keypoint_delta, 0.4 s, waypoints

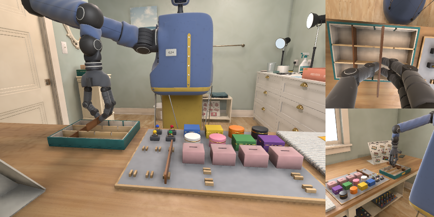R -254 200 674, 1 100 2, 99 -1 -15, 0, tips 0 -11 176, 15 11 178, -15 10 178. Base. Camera 1059, -1 26 97, 100 2 0

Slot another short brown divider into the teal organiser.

R481515517498499503498500503t500520490i500485493m500484493 B500500500
